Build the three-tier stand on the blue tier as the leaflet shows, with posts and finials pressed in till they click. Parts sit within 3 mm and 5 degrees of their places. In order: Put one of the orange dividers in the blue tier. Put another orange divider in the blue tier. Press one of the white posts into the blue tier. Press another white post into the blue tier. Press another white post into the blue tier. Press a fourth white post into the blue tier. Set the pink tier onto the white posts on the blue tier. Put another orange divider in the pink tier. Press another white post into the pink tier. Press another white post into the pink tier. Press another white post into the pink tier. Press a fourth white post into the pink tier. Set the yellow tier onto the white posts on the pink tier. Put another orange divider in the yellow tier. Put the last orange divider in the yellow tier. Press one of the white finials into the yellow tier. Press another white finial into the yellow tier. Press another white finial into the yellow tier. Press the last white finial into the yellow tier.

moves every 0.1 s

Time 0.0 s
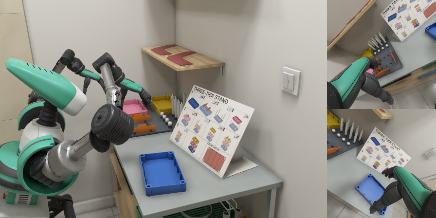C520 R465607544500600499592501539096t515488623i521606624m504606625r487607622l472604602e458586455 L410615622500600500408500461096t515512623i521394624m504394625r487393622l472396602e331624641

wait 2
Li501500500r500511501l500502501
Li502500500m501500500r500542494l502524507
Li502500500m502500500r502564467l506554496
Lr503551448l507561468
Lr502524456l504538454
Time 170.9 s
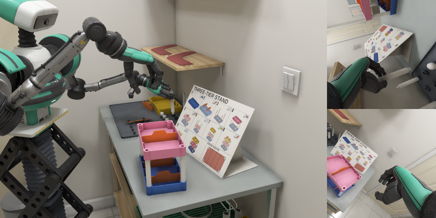C520 R481565470513599507588485546030t515525624i521569625m504569625r488570622l472572609e388569441 L501623636583546531465500594013t515469625i524441626m506441626r490458558l478458552e374618661

L464481462500502501500e479509486
L466481461500503500500
L473480458500504500500
L482480454500505501500
L494479452500507501500e526508494
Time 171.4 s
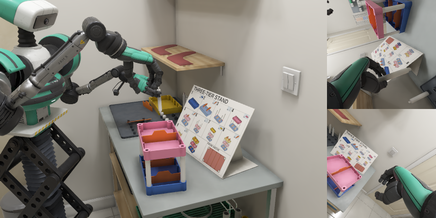C520 R481565470513599507588485546030t515525624i521569625m504569625r488570622l472572609e388569441 L486613615585546527470500596013t515469625i524441626m506440626r490458558l478458552e369622655

L502478450500509501500e539507494
L505478448500510501500e546504492
L506477448500510501500e548502490
L505478448499510501500e549500486
L505478448499510501500t502491498r500499500e549499481
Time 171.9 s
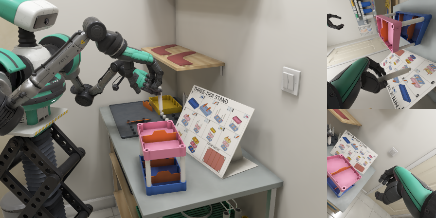C520 R481565470513599507588485546030t515525624i521569625m504569625r488570622l472572609e388569441 L488602588587547513486499599013t515469625i524441626m506440626r490458558l478458552e392624650

L505478448499510501500e548498476
L505477448499510500500e545495472
L505478448499510501500e543493468
L505478447499510501500e540491465
L506482447499509501500e535491463
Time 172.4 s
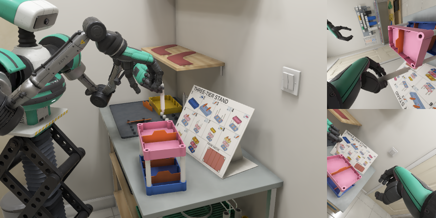C520 R481565470513599507588485546030t515525624i521569625m504569625r488570622l472572609e388569441 L490591562587549499502499600013t516469625i524441626m506441626r490458558l478458552e415621636

L508487447500508500500e529491463
L512496447500506500500e522492463
L514504447e516494463
L516510447499502500500e512494465
L516512446e516487474
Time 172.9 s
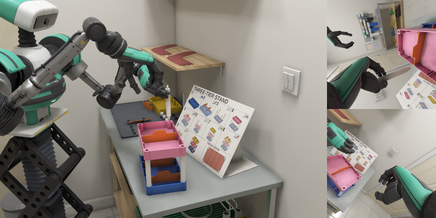C520 R481565470513599507588485546030t515525624i521569625m504569625r488570622l472572609e388569441 L497590535587549493509498600013t516469625i524441626m506441626r490458558l478458552e427617617

L517512446e522477482
L517512447e525471485
L516512448e524469483
L515512452e521470480
L512509463e512479481
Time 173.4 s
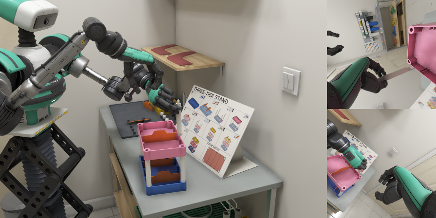C520 R481565470513599507588485546030t515525624i521569625m504569625r488570622l472572609e388569441 L506596508587549493509498600013t516469625i524441626m506441626r490458558l478458552e439602607

L508506475e504489484
L503503487t500491497m500504498
hold
hold
hold
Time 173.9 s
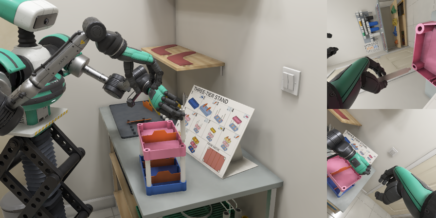C520 R481565470513599507588485546030t515525624i521569625m504569625r488570622l472572609e388569441 L508597502587549492510499599013t516469624i524441626m507441626r490458558l478458552e440599602

hold
L500502500
L499504501501500501500
L499505501
L499504501501500501500
